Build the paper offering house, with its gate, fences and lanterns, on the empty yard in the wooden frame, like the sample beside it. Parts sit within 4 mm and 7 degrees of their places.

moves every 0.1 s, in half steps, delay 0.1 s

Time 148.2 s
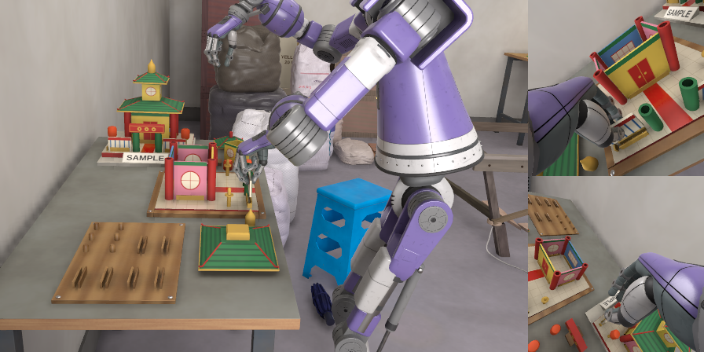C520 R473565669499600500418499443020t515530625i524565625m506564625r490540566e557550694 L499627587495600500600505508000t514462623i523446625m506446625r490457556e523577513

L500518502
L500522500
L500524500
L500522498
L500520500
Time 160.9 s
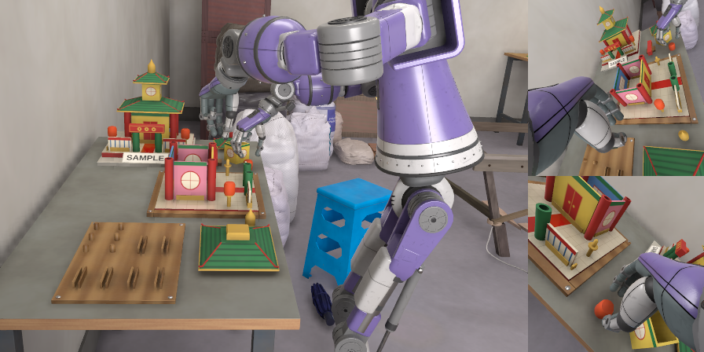C520 R497633665500600500406500467040t515519625i524574625m506574625r490540566e592573684 L483585545500600501557500418019t515470624i523436625m507436625r490460566e537529462

R500530500
R502538500t500507500i500495500m500495500
R500532500t500506500i500495500m500495500
R500522500t500506500i500495500m500495500
R500512500t500506500i500495500m500495500
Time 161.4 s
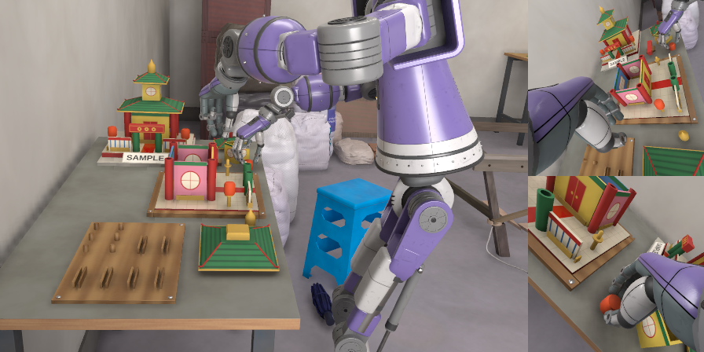C520 R497639665500600500406500467026t515527625i524568625m506568625r490540566e591575682 L483585545500600500557500418019t515470624i523436625m507436625r490460566e536529462

Rt500503499i499499500m500499500
R502504500t501507497i499498499m500498498r500500498
Rt501510497i499497499m500496498r500500497
hold
Ri499495499r500500497
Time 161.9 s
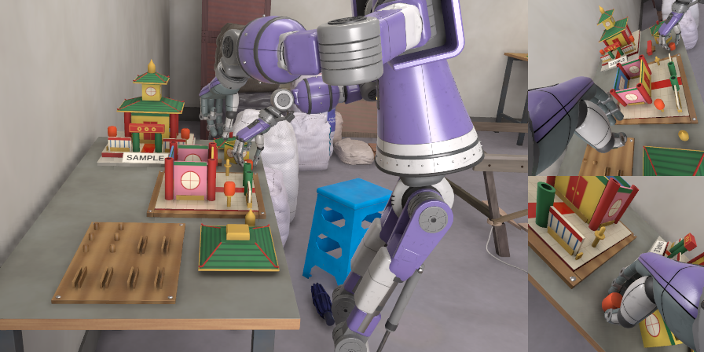C520 R497641665500600500406500467022t515529624i524566625m506566625r490540565e591576681 L483585545500600501557500418019t515470624i523436625m507436625r490460566e537529462

Rr500500497
R500498500
R500480500r500500497
R496460496
R484438473500506500500r500501497
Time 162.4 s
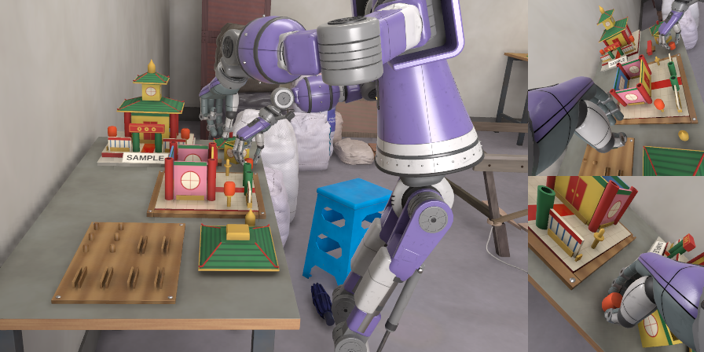C520 R497639665500600500406500467022t515529624i524566625m506566625r490540560e591575682 L483585545500600500557500418019t515470624i523436625m507436625r490460566e536529462

R471430446500514500500
R461432425500520500500
R454440414500524500500r500501499
R452448410500526500500
R454456412500524500500
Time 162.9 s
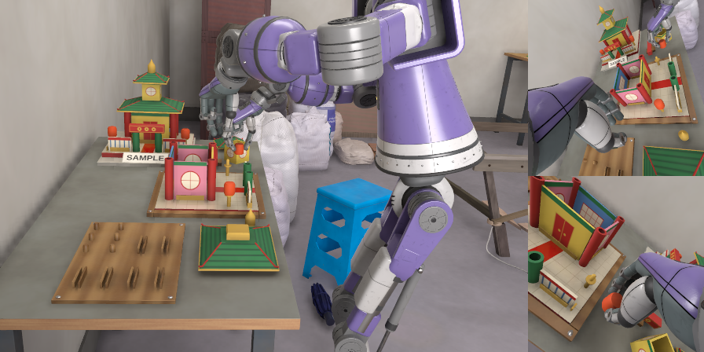C520 R489623649500600500402500481022t515529624i524566625m506566625r490542557e585580677 L483585545500600500557500418019t515470624i523436625m507436625r490460566e536529462

R466486435500516500500r500501499
R481516464500508500500
R493524487
hold
hold
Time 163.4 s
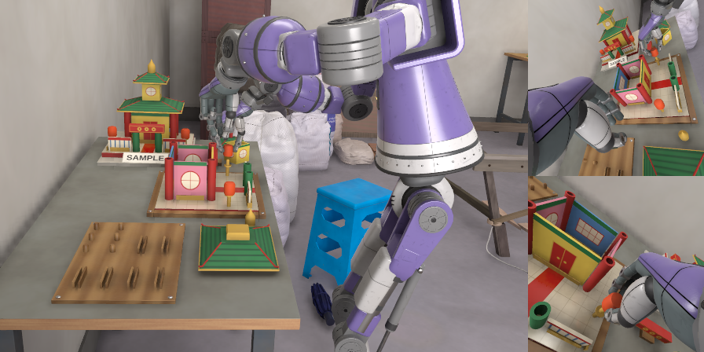C520 R482621637500600500400500492022t515529624i524566625m506566625r490543556e575588665 L483585545500600500557500418019t515470624i523436625m507436625r490460566e536529462

hold
R502504500500500502500
R502508500502502504500
R500512500
R500514498
R500520500
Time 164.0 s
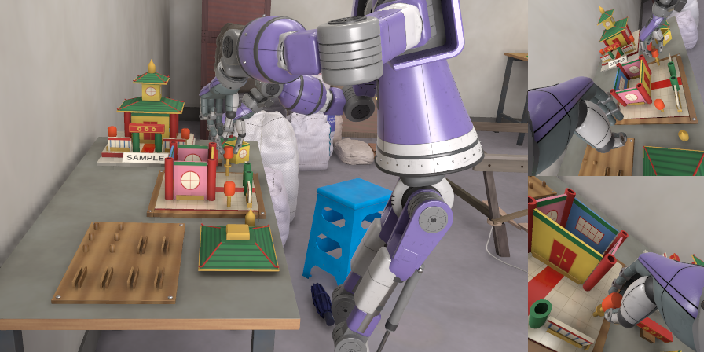C520 R483623637498600501400498492022t515529624i524566625m506566625r490543556e577589664 L483585545500600501557500418019t515470624i523436625m507436625r490460566e537529462

R500522500
R500522500
R502518500
R500512500
R500504500
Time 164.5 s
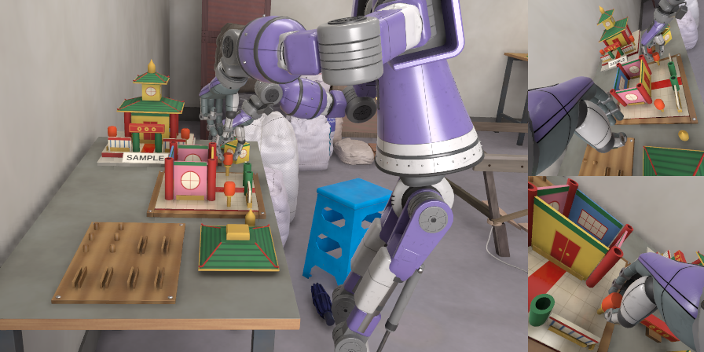C520 R483628637498600501400499492022t515529624i524566625m506566625r490543556e578589663 L483585545500600500557500418019t515470624i523436625m507436625r490460566e537529462

hold
hold
Rt500504499i500498499m500498499
R500498500t501500500i500499500m500499500
Rt500499500i500501500m500501500
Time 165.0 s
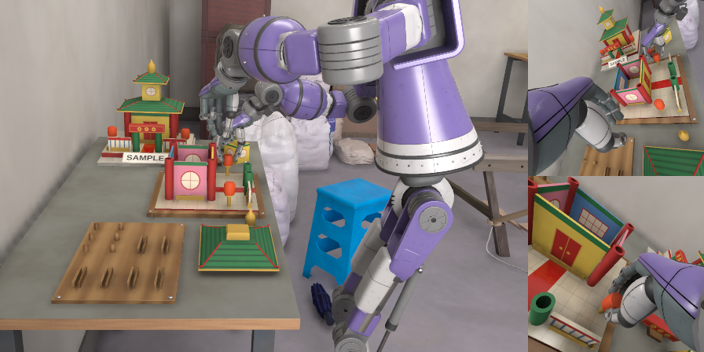C520 R483629637498600501400498492022t515529624i524566625m506566625r490543556e578589663 L483585545500600501557500418019t515470624i523436625m507436625r490460566e537529462

Rt500498500i500502500m500502500
Rt500498500i500503500m500503500
Rt500497500i500503500m500503500
Rt500492500i500508500m500508500r500499504
Rt500492500i500506500m500506500r500498506
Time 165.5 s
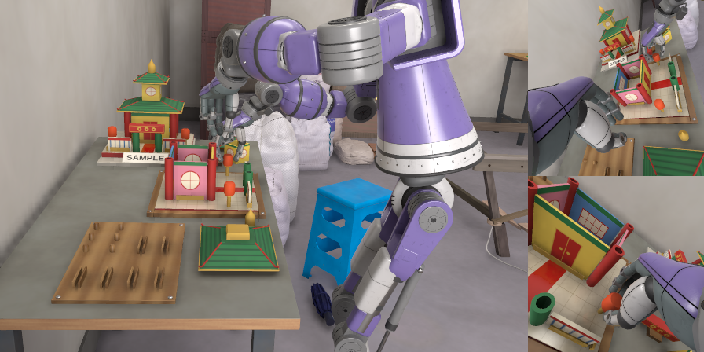C520 R483628637498600501400498492029t515525625i524570625m506570625r490543556e578589663 L483585545500600501557500418019t515470624i523436625m507436625r490460566e537529462

Rr500497507
Rt500500499i500498500m500499500r500499505
R500488500t500501500i500498500r500500504
R500472500
R494456519
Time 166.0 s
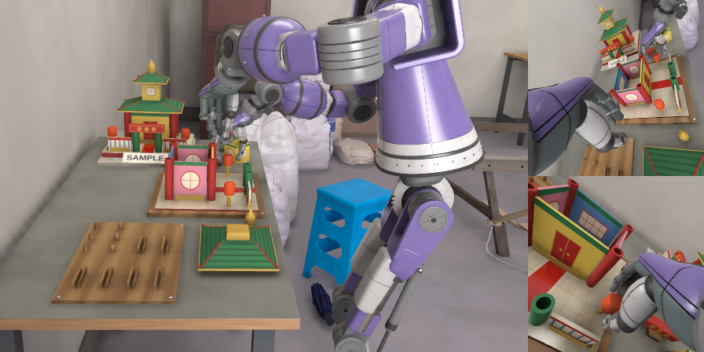C520 R483627637498600501400498492038t515520624i524573625m506574625r490540565e578589664 L483585545500600501557500418019t515470624i523436625m507436625r490460566e537529462

R484448546r500500501
R472462575500500498500
R466490591
R463512602498500498500e483474532
R463520606e480476526
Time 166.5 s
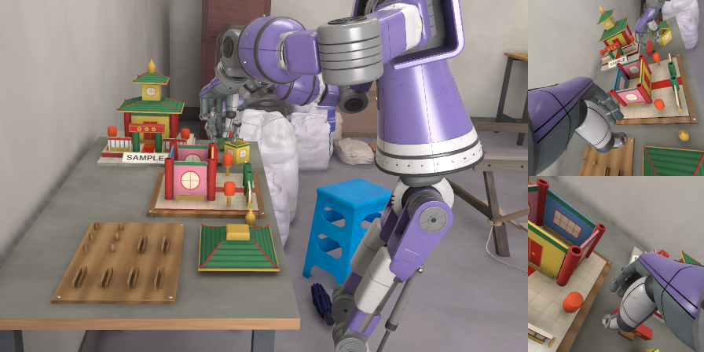C520 R477619653499600501400500492038t515520625i524573625m506573625r490540566e573584671 L483585545500600501557500418019t515470624i523436625m507436625r490460566e537529462

R464528597
R470542587500500500500
R478550564
R489548533
R497536510
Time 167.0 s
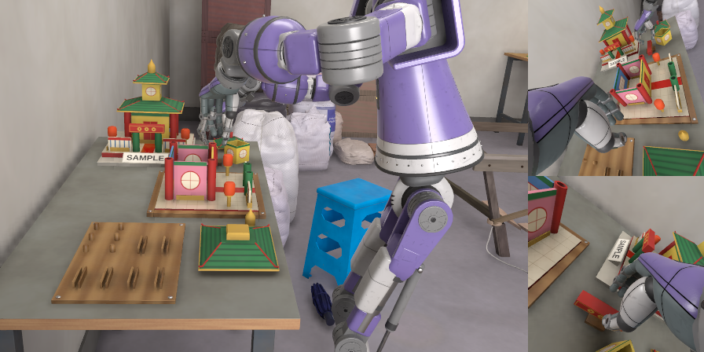C520 R470628673500600499400500492038t515520625i524573625m506573625r490540566e568579676 L483585545500600500557500418019t515470624i523436625m507436625r490460566e537529462

hold
R500504498
hold
Rt500501500i500499500m500499500
R500508500t500506500i500495500m500495500
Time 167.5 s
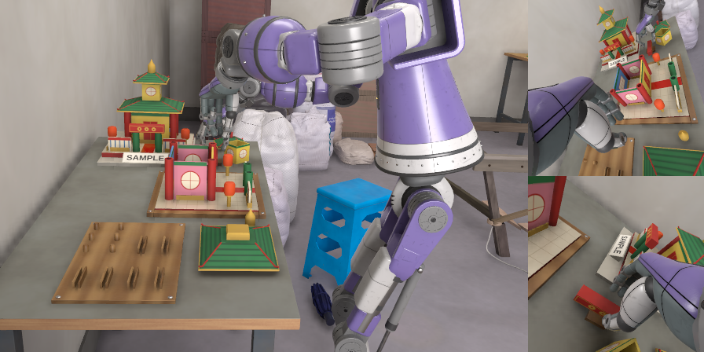C520 R469632674500600500400500492038t515520625i524573625m506573625r490540566e567580675 L483585545500600500557500418019t515470624i523436625m507436625r490460566e537529462

R500520498i500495500
R500530498t500505500i500495500m500495500
R500530500t500505500i500494500m500495500
R500522500t500505500i500495500m500495500
R500514500t500505500i500494500m500495500
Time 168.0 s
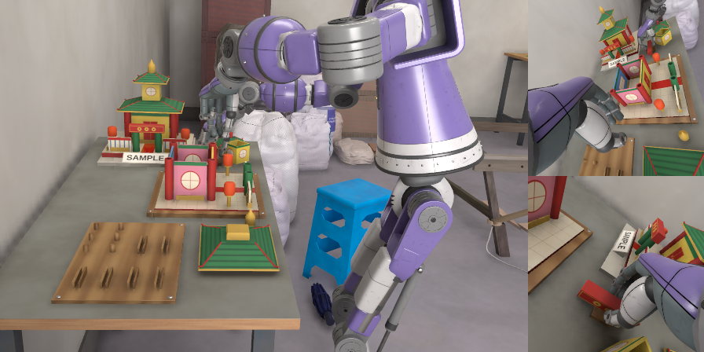C520 R469638674500600500400500492023t515527625i524565626m506566625r490540566e567581673 L483585545500600500557500418019t515470624i523436625m507436625r490460566e537529462

Rt500505500i500494500m500495500
Rt500502499i499499499m500499499
Rt500506498i499497499m500498499r500500499
Rt501510497i499497498m500497498r500500497
hold
Ri499495499m500496499r500500497
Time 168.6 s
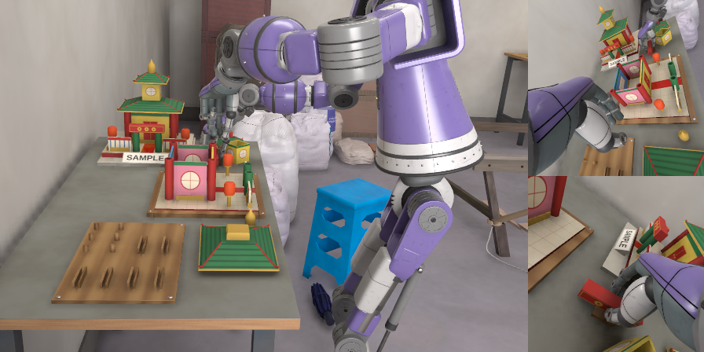C520 R469639674500600500400500492018t515530624i524563625m506564625r490540565e566581673 L483585545500600501557500418019t515470624i523436625m507436625r490460566e537529462

Rr500500497
R500488500
R500468500r500500497
R502440496
R505412488m500496498r500501497
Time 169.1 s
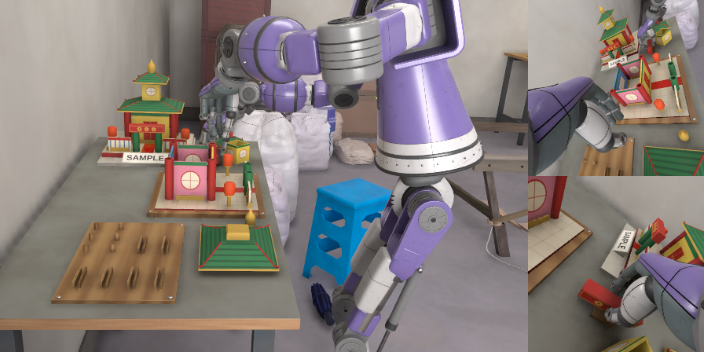C520 R469638674500600500400500492018t515530624i523563626m506563625r490541561e567581673 L483585545500600501557500418019t515470624i523436625m507436625r490460566e537529462

R515406467
R527414439
R537442418r500501498
R542464404
R545484394
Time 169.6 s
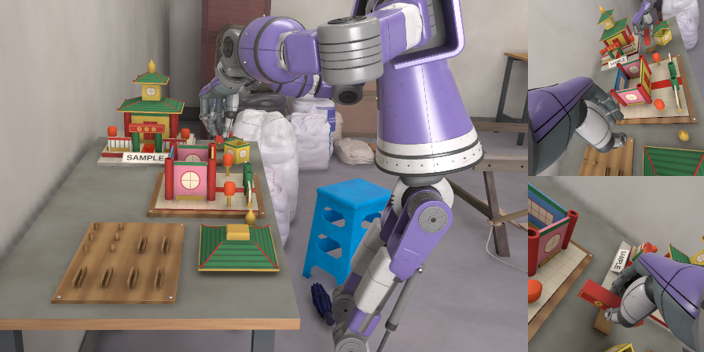C520 R473617666499600500400499492018t515530624i523563626m506563625r490542557e571579677 L483585545500600500557500418019t515470624i523436625m507436625r490460566e537529462

R545490396
R547492392
R547492393
R545492396
R545492396
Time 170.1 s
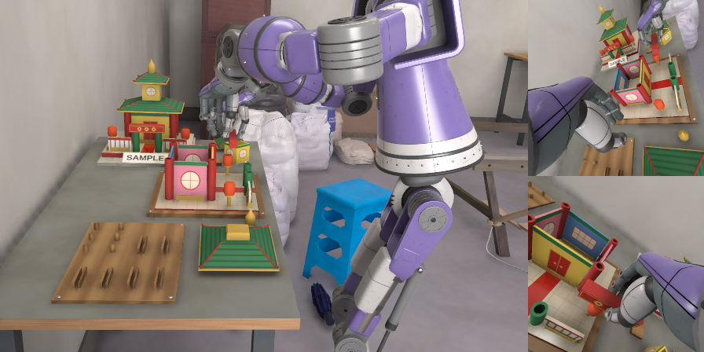C520 R486613636499600500400499492018t515530624i523563626m506563625r490542556e576586668 L483585545500600500557500418019t515470624i523436625m507436625r490460566e537529463

R545496394
R545500398
R535514421
R522530452
R506530481
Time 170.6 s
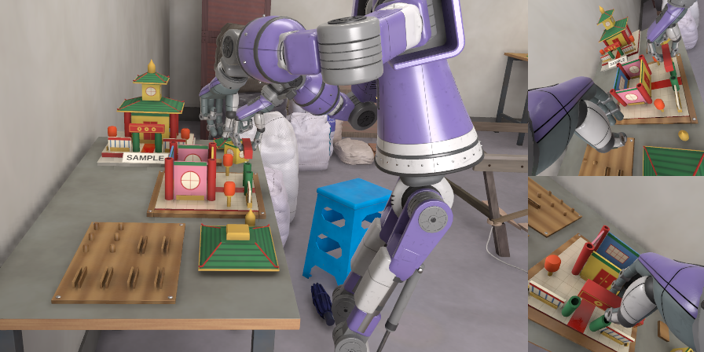C520 R496612613499600500400499492018t515530624i523563626m506563625r490542556e578593654 L483585545500600500557500418019t515470624i523436625m507436625r490460566e537529463

R501518494
R500504500
hold
hold
R498502500498500500500
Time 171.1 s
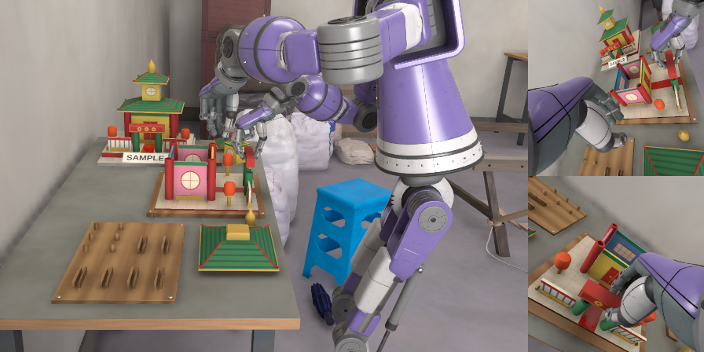C520 R498617609500600500400500492018t515530624i523563626m506563625r490542556e580594653 L483585545500600501557500418019t515470624i523436625m507436625r490460566e537529462

R498506502494502499500
R498512502494502499500
R500518502496502500500
R500522500
R500522500
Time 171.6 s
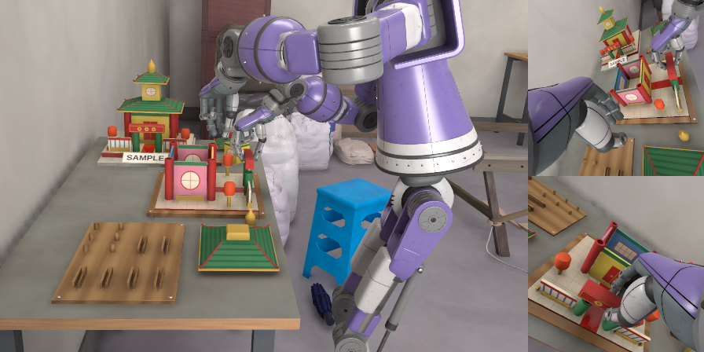C520 R498618609500600497400500493018t515530624i523563626m506563625r490542556e581594653 L483585545500600501557500418019t515470624i523436625m507436625r490460566e537529462

R500516500
R500508500
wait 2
Rt500506499i500497499m500498500r500501500
R500500500t500502500i500499500m500499500r500501500
Rt500499500i500501500m500501500r500499500
R500500500t500499500i500502500m500501500r500499500
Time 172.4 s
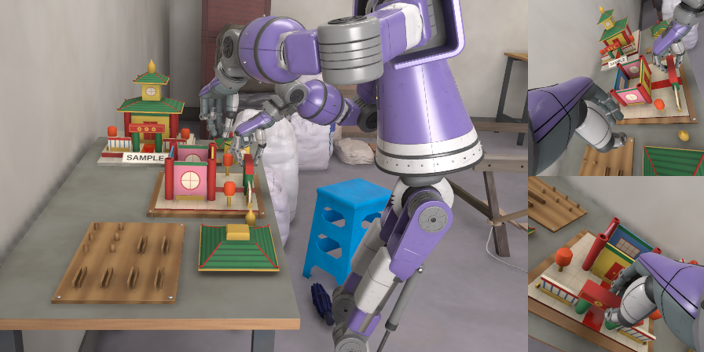C520 R498622609500600496400500493019t515529625i524563626m506564625r490543556e582594653 L483585545500600501557500418019t515470624i523436625m507436625r490460566e537529462

Rt500498500i500502500m500502500
Rt500498500i500503500m500503500
Rt500494500i500507500m500506500r500500502
Rt500493500i500508500m500507500r500499505
Rr500498507
R500490500r500498506 L504506496500504500500t500507500i500493500m500493500
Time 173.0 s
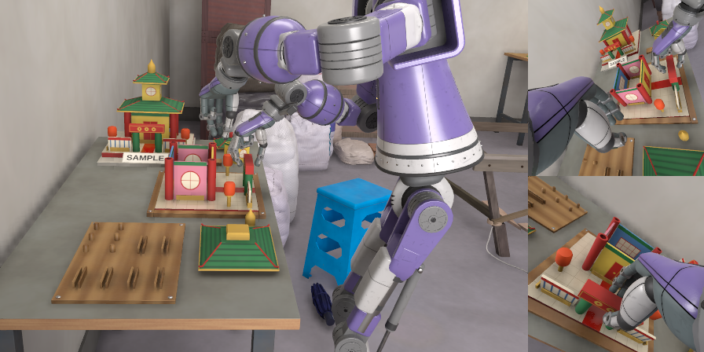C520 R498622609500600496400500493034t515522625i524572626m506571625r490541559e582594653 L483585545500600501557500418019t515470624i523436625m507436625r490460566e537529462

R500472500r500499505 L507518487500510500500t500513500i500488500m500488500
R497446508500498500500r500500503 L514538473500518500500t500517500i500483500m500483500
R492420519500494500500 L523558460500528500500t500516500i500485500m500485500
R485410539502490500500 L528570449500534500500
R477414560502484500500 L529574445500536500500
